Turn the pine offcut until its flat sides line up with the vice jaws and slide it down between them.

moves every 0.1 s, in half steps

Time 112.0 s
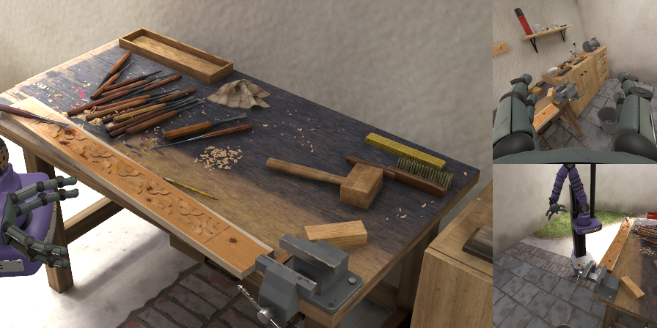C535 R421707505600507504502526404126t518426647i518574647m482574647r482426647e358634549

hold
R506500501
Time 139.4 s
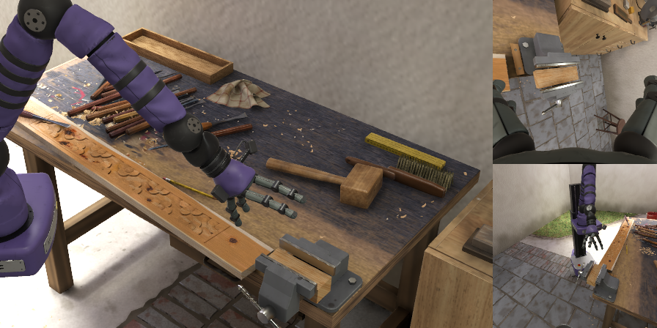C535 R512740549569571488551439439126t519399627i518601629m482601629r482399630e407642574

R496498501
R494498499
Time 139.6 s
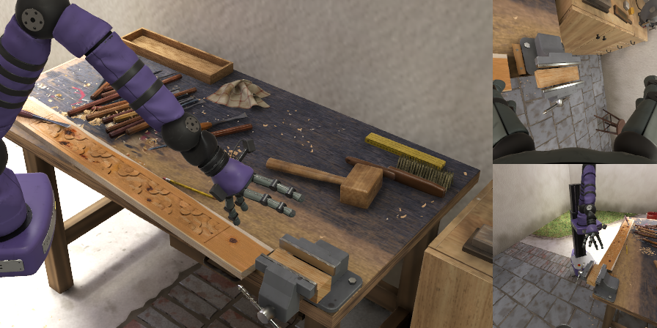C535 R511739550570571488551439439126t519399627i518601629m482601629r482399630e406642575

R497500497
hold
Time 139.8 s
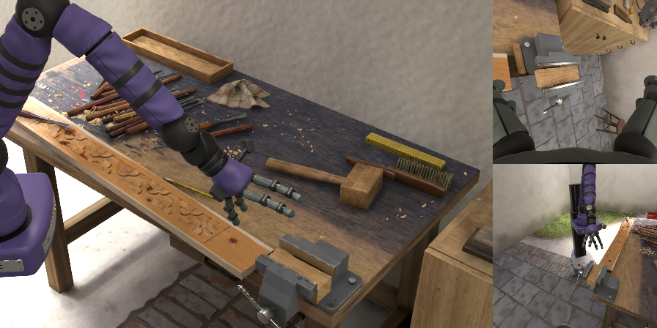C535 R511739549570571488551439439126t519399627i518601629m482601629r482399630e406642575

R501498496
hold
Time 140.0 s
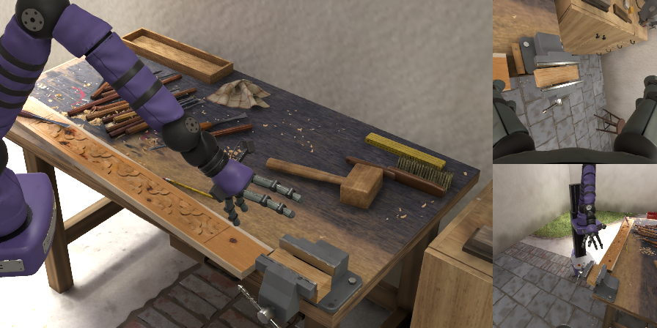C535 R511739549569571487551439439126t519399627i518601629m482601629r482399630e406642575

hold
hold
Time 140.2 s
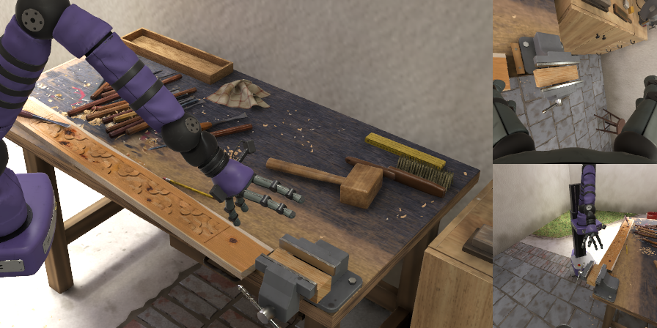C535 R511739549569571487551439439126t519399627i518601629m482601629r482399630e406642574

hold
hold
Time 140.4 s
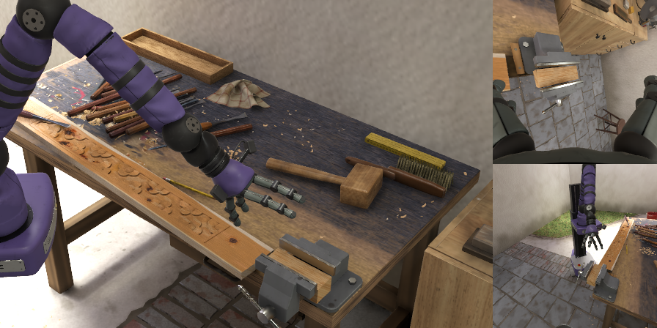C535 R512739549569571487551439439126t519399627i518601629m482601629r482399630e407642574

hold
R497498503
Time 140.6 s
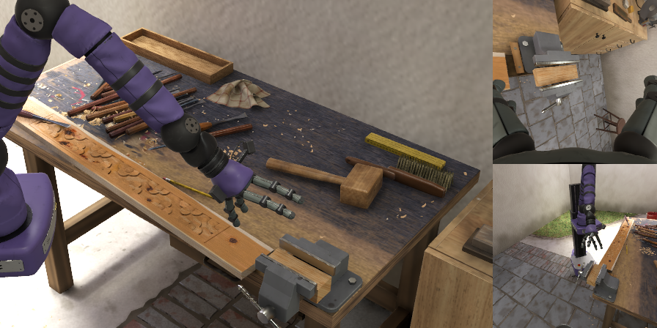C535 R511739548569571487551439439126t519399627i518601629m482601629r482399630e406642574

hold
hold
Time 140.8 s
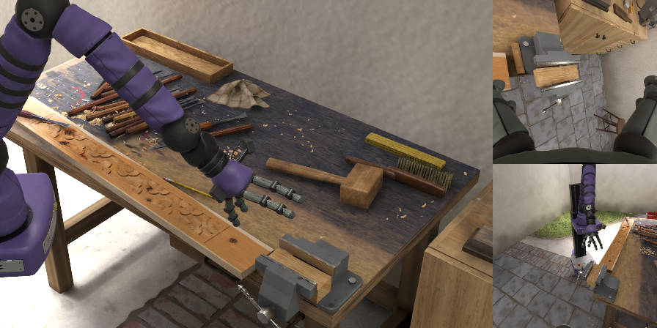C535 R511739549569571487551439439126t519399627i518601629m482601629r482399630e406642574

hold
hold
hold
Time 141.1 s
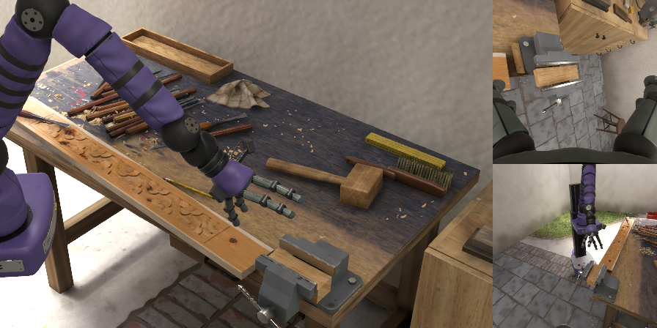C535 R511739549569571487551439439126t519399627i518601629m482601629r482399630e406642574

hold
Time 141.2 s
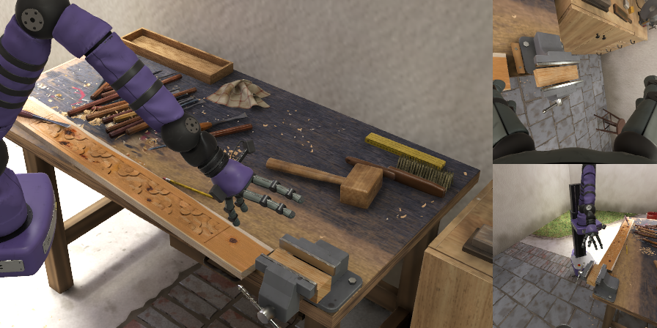C535 R511739549569571488551439439126t519399627i518601629m482601629r482399630e406642574

hold
hold
hold
hold
hold
hold
R500500500
R501500498
hold
R500500498
hold
hold
hold
hold
R496498501
R501500504
hold
R500498502
hold
hold
hold
hold
hold
hold
hold
hold
hold
hold
R500500498
hold
hold
hold
R500500498
R500500498
hold
hold
hold
hold
hold
hold
hold
hold
hold
hold
R499498502
hold
hold
hold
R500500502
hold
hold
hold
hold
hold
hold
hold
hold
hold
hold
hold
hold
hold
hold
hold
hold
R497498497500500500500
hold
hold
hold
R501500504
hold
hold
hold
hold
R499498496
hold
R496498501
R496498501
R502500500
R501500496
hold
R500500498
hold
hold
hold
hold
hold
R499498502
R501500506
hold
hold
hold
R500500500
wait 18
R500500500
hold
hold
hold
hold
R500500500
hold
hold
R500498498
hold
R496498501
R496498501
R502500500
R503500495
hold
hold
hold
hold
hold
hold
hold
R497498503
hold
hold
R500500502
hold
R500500502
done
